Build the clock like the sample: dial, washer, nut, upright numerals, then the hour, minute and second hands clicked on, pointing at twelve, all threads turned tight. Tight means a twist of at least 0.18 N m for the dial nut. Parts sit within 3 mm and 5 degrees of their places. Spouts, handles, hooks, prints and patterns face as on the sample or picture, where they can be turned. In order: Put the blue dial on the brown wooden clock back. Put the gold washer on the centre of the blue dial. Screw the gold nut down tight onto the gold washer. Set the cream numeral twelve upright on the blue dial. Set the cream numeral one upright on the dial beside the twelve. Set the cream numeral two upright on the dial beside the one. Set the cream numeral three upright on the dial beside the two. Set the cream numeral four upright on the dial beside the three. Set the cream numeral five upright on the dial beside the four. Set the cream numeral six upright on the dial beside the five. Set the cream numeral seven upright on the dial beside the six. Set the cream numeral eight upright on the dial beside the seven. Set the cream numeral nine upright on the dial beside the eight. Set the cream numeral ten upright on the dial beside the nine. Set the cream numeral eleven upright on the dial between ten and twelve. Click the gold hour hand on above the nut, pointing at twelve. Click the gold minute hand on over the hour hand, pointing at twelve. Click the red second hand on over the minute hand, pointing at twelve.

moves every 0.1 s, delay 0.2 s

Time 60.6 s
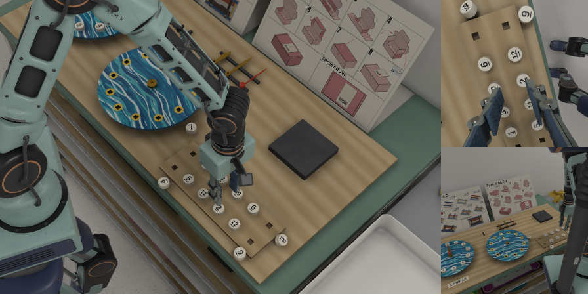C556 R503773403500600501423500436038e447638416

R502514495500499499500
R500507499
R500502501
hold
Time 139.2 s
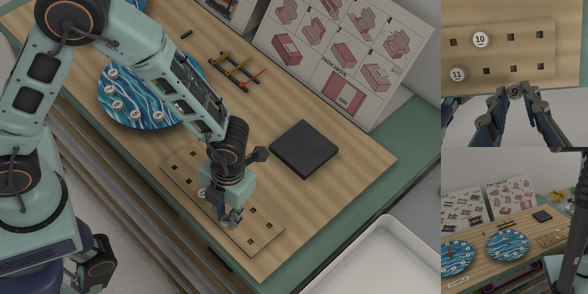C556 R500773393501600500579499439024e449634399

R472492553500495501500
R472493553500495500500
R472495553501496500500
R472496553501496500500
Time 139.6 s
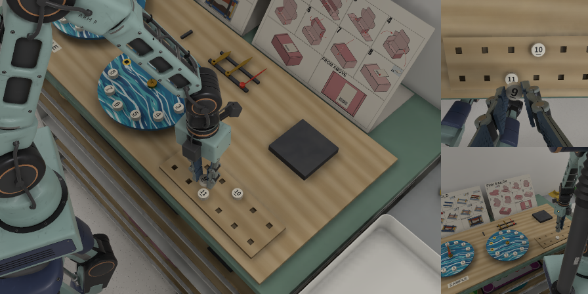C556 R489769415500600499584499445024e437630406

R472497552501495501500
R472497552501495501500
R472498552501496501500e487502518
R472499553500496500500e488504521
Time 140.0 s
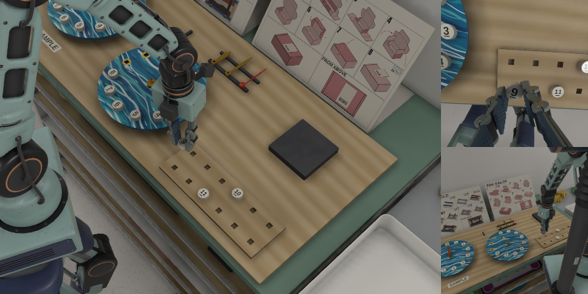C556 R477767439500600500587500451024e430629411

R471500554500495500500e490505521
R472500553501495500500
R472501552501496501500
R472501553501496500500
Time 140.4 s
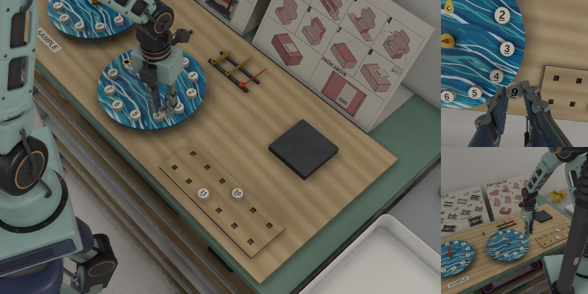C556 R465767462500600499590499457024e425630420

R472502553501495500500
R472504553501495500500
R471505553501495500500
R472507553501495500500
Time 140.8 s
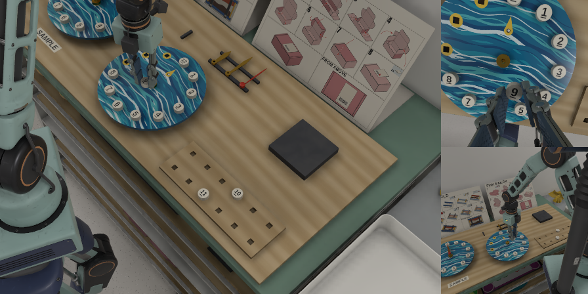C556 R453767485500600500593500463024e422635431

R473509550501494501500
R478513541501495501500
R485515529501496500500
R492516515
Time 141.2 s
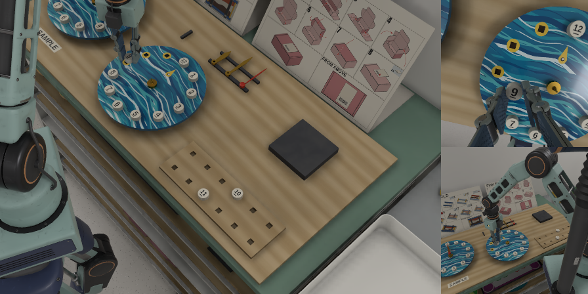C556 R441771507500600499596500471024e419643444

R498515505
R500510500
hold
hold
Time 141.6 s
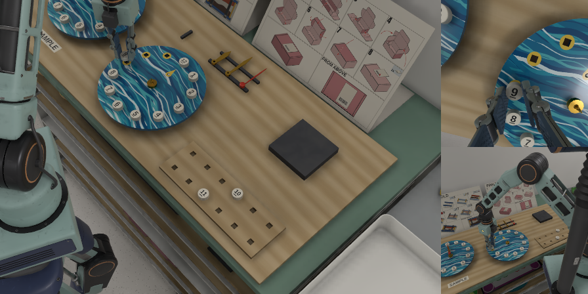C556 R438777513500600500596500473024e418649451

hold
R501502500
R501504499
R501505499
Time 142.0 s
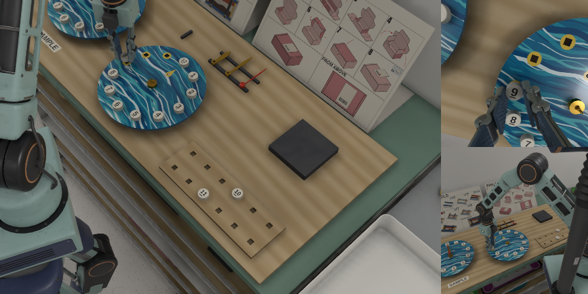C556 R438777513500600500596500473024e418649451

R500506500
R500507500e497504505
R500509500
R500509500
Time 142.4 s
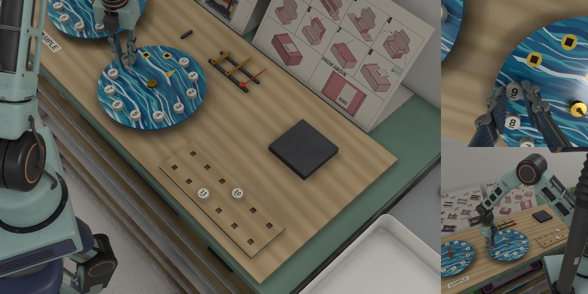C556 R438779513500600500596500473024e419650452

R501509500
hold
hold
R500504500
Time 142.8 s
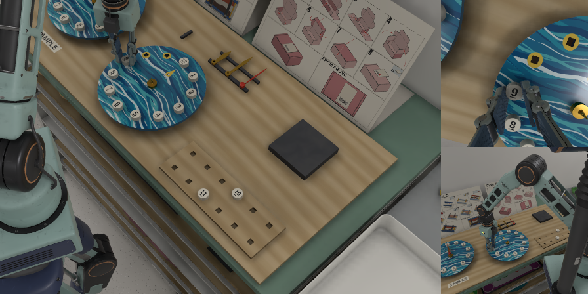C556 R438781513500600501596500473024e418651453

R500501500
R500500500
hold
hold
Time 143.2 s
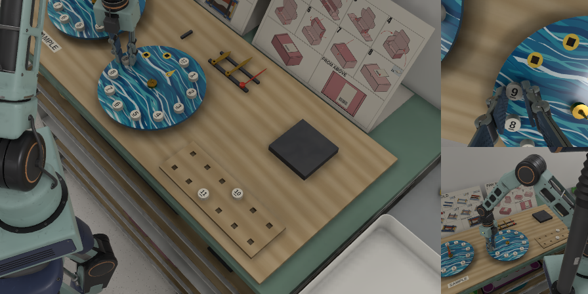C556 R438781513500600500596500473024e418651453

R501500500500500500514
hold
R500500500
hold
R500496500
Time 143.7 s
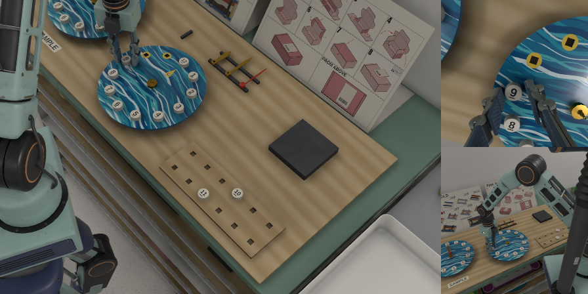C556 R439781513500600500596500473038e418651453

R500488500
R504483494
R511481485
R522482472
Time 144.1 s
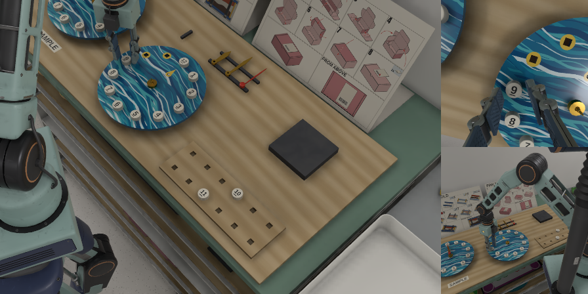C556 R438777513500600501596500473038e418649452

R531486459
R536490451
R537492450
R538494450
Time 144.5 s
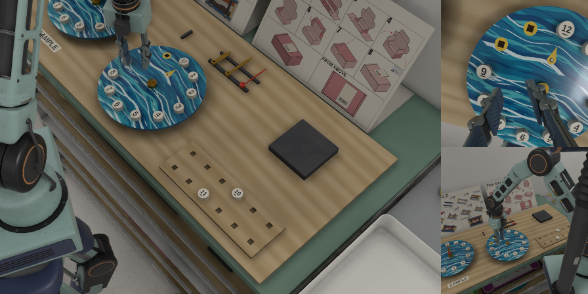C556 R449770499500600501596500473038e421642442

R538496449
R537498450
R537499450
R537500450e511495482
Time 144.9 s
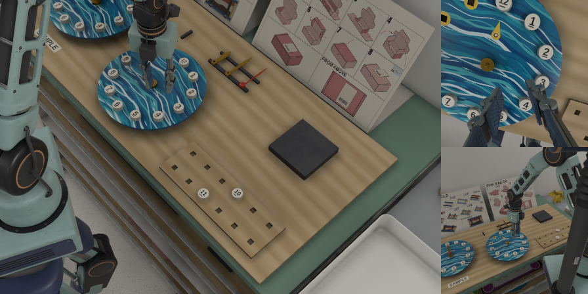C556 R465768476500600501596501473038e428635430

R538501449499501500500
R538501449
R538503449
R536504451
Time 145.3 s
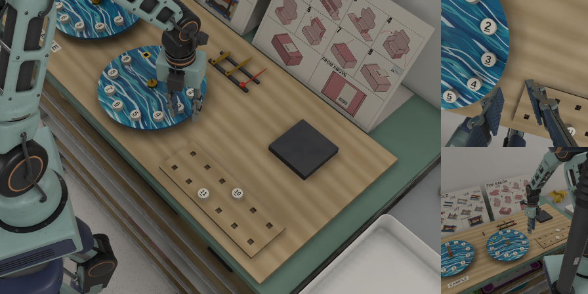C556 R481768454500600501596501473038e433633421

R536505451
R538507449
R538511449
R532514457
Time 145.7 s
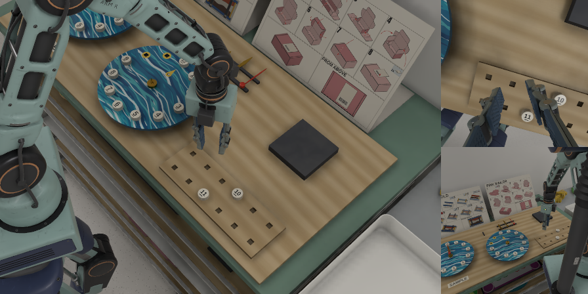C556 R497770432500600501596500473038e442634413

R524517468
R515518481
R506516492
R501511499
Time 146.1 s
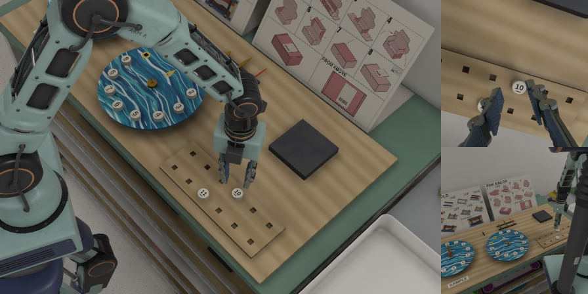C556 R509777415499600500596501472038e453639407

R499505501
hold
hold
R498506498e502503503
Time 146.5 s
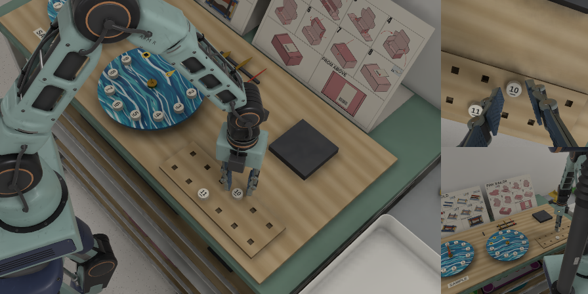C556 R510781414500600500596500472038e457641407

R497512496501501500500e506505503
R498514497e507506501
R499511498e507506500
R500506500e504503501
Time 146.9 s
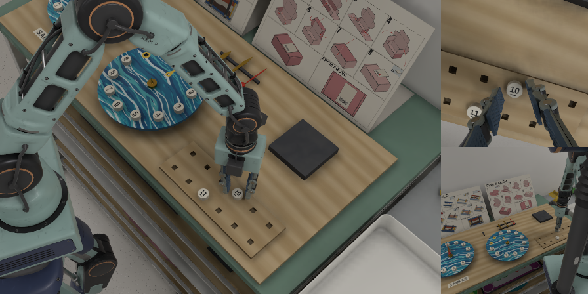C556 R509784413500600501596500472038e458642408

R500502501e501501501
hold
hold
R499500500500500500462
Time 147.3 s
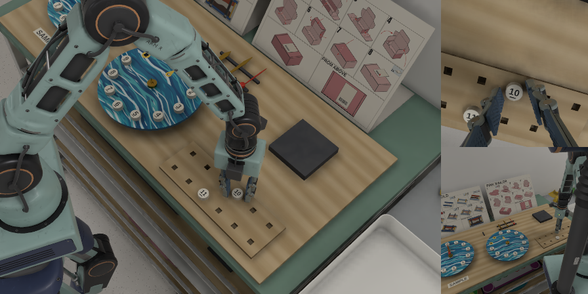C556 R509786413500600501596500472038e460644408

hold
R500500500
hold
hold
hold
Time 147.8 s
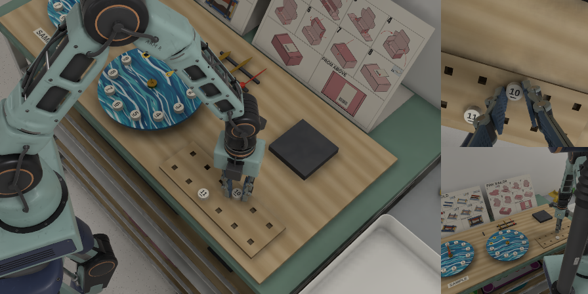C556 R509786413500600501596500472025e460644408

R500499500
R500493500
R500486501
R496478508
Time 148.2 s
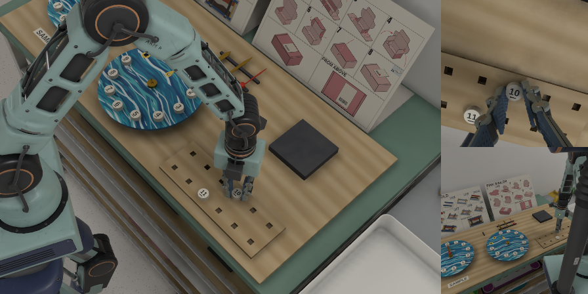C556 R509786413500600501596500472024e460644408

R490474517
R481474533499500500500
R474478546
R471483553
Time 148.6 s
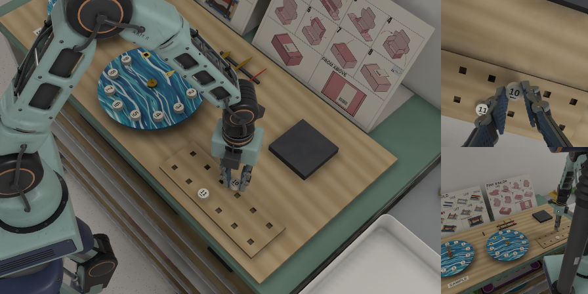C556 R507777417500600501596500471024e453639408

R470487554
R469490554
R469492556
R469495556
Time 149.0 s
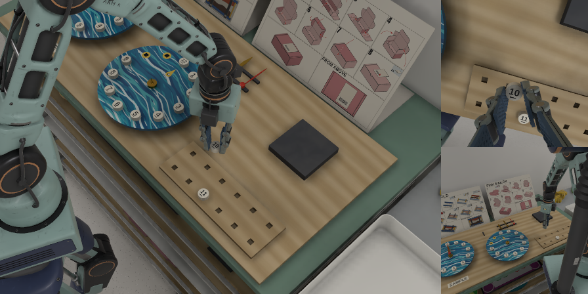C556 R495770438500600500596500472024e441635415

R468497556
R469497555
R469498556
R469500556
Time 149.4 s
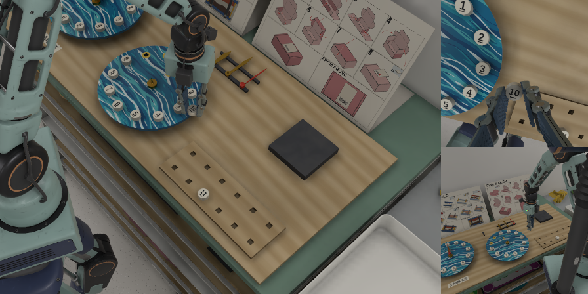C556 R482767462500600500596500472024e434635423

R468502555e486511528
R468503555
R469504554
R470507555
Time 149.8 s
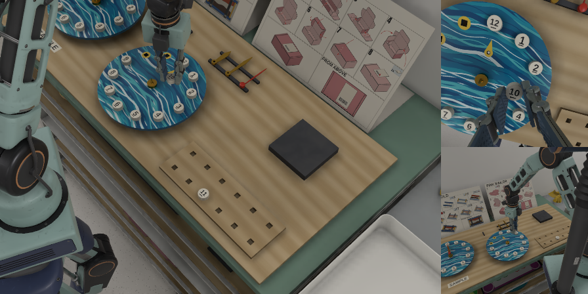C556 R468767487500600500596500472024e429639435

R470510554
R475514543
R483516529501500499500
R492517515
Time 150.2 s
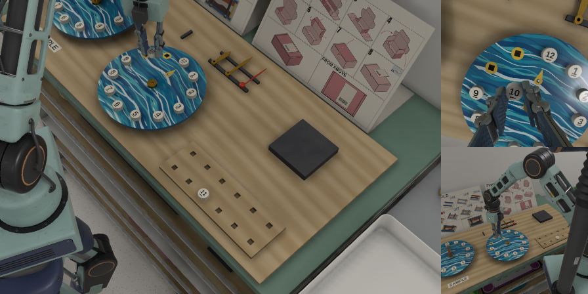C556 R455769511500600500596500472024e425648448

R498516505
R501509500
R501503499
hold
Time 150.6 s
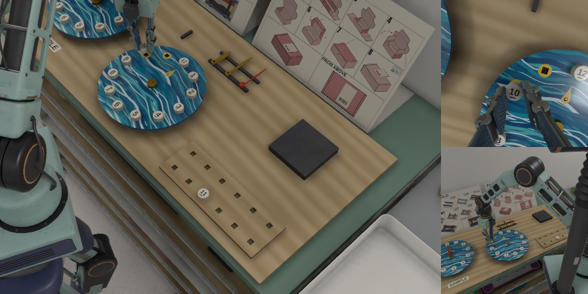C556 R450777519501600500596499472024e423654455

hold
R500502500
R501505499500501501500
R501506499
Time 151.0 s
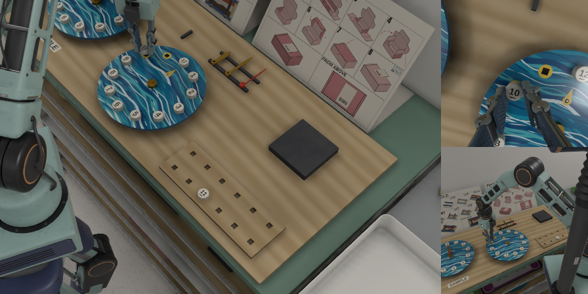C556 R451777519500600500596500472024e423655455

R500506500500500500500
R499508500
R500509500
R500509500
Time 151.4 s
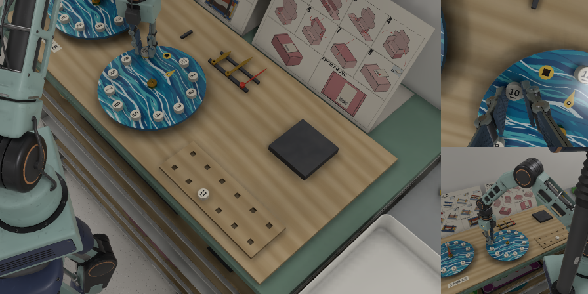C556 R451780519500600500596500471024e424656456

R500509500
hold
hold
R500505500
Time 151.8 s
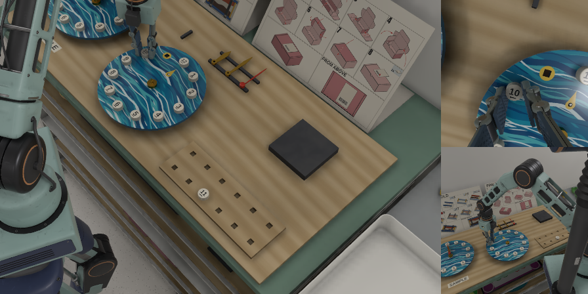C556 R451781519500600501596500471024e424656456

R500501500
hold
R500500500
hold
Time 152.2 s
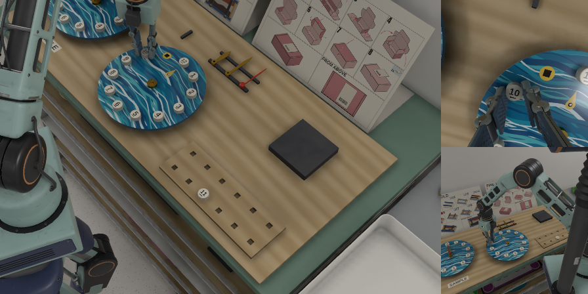C556 R451781519500600501596500471024e424656456

hold
R500500500500500500514
hold
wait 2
R500496500
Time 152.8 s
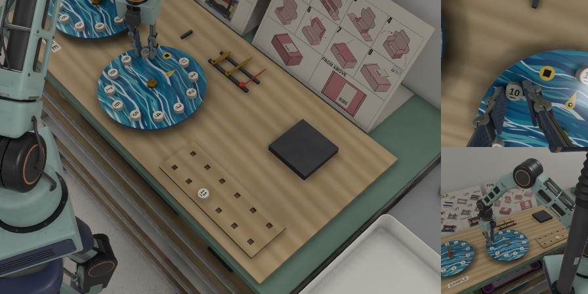C556 R451781519500600501596500471033e424656456

R500489500
R502483494
R506480484
R512482470
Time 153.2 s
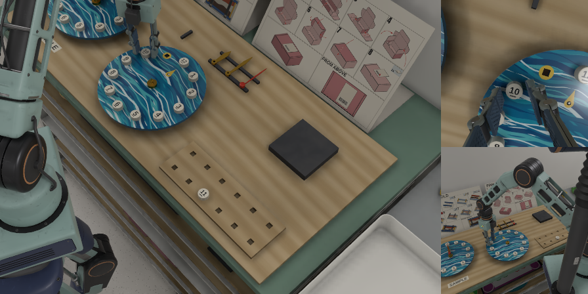C556 R451779519500600501596500471038e424655455

R517485457
R520489449
R521492447
R521494446499501500500e504482472
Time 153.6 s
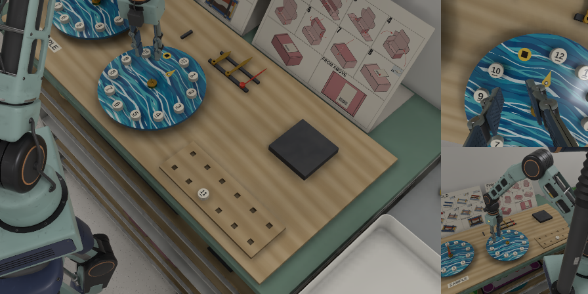C556 R455771507500600501596500471038e425646446

R521496447e503485474
R521497446e505486474
R521498446
R521499446
